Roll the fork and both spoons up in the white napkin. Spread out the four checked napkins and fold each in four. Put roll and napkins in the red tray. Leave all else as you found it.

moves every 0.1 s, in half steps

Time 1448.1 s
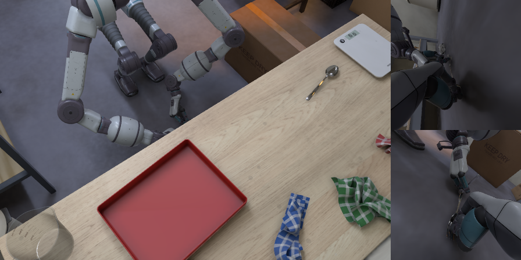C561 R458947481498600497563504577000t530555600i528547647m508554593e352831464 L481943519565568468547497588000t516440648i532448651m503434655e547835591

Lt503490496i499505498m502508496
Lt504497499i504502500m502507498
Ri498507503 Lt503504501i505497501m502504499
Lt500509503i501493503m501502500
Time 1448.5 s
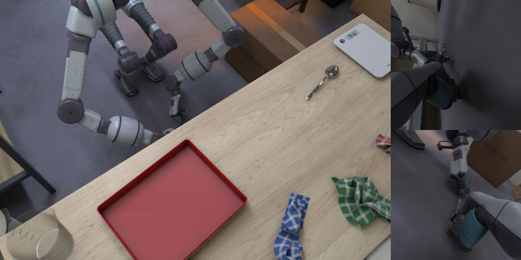C561 R458947481498600497563504577000t530554600i528547648m508554593e352831464 L481943519565568468547497588000t516442648i532447651m503434656e547835591

Ri498508503
Ri498508504 Li502493502
Li502495502
hold
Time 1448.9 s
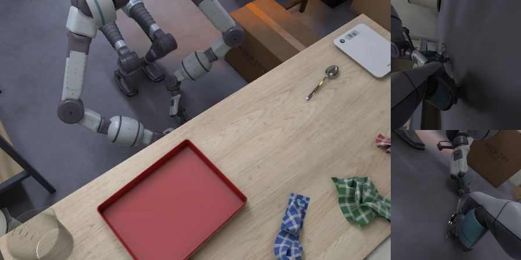C561 R458947481498600497563504577000t530555600i528547647m508554593e352831464 L482943519565568467547497588000t515446650i532444653m503433657e547835591

hold
L504502504t501495498i500503499m501506497
Ri498508504 Lt503482493i498512495m502510495
L503500506t505471487i497519491m502514493
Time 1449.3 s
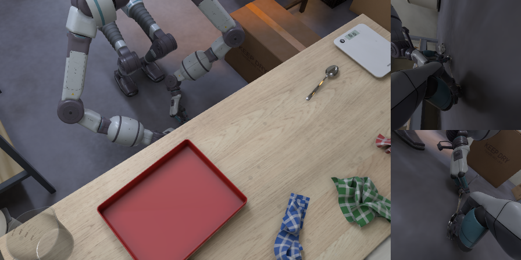C561 R458947481498600497563504577000t530554600i528547648m508554593e352831464 L482943519565568468547497588000t516447650i534443653m504434656e547835591

Lt505478490i496512494m502512494
Ri498508504 Lt503489495i500506497m502510495
Ri498508504 L504502504t504496499i505503499m503508497
Lt503503501i505498501m503505498
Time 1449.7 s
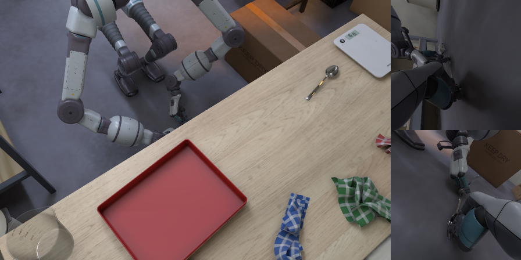C561 R458947481498600497563504577000t530554600i528548648m508554593e352831464 L482943519566568468547496588000t516440648i532449651m503433656e547835591

Ri498509504 Lt501509503i501491504m502503500
Li501492503
Lm500504499
hold
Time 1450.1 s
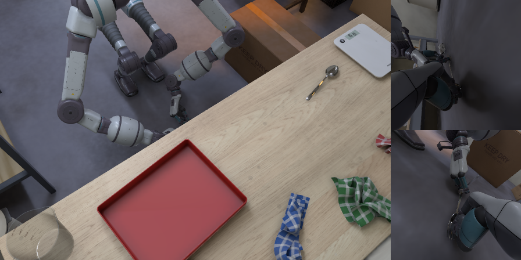C561 R458947481498600497563504577000t530555600i528548648m508554593e352831464 L482943519565568468547497588000t516446650i533443653m504432657e547835591

Lm501505498
Lm501505498
L504500504
Li501498501m501505498
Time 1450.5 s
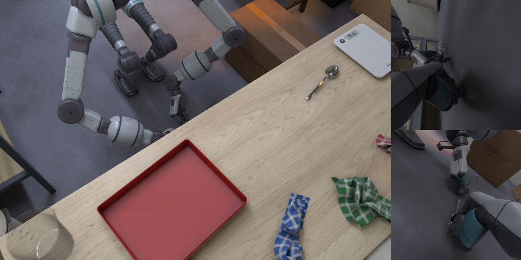C561 R458947481498600497563504577000t530555600i528548648m508554593e352831464 L482943519565568468547497588000t516448650i533443653m504433656e547835591

L503502506
Ri498508504 L505502507
Lt501496499i499502499m501507497
Lt503483493i498510495m501511494
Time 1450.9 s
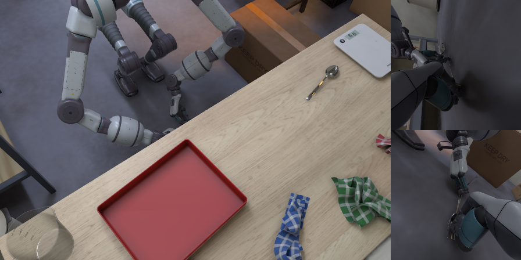C561 R458946481498600497563504577000t530555600i528548648m508554593e352831464 L482943520566568468547497588000t516448650i534442654m505433656e547835591

Lt504473488i498518492m501515493
Lt504480491i496513494m501513494
Lt503490496i501506497m501510496
Lt504497499i507501500m502508497
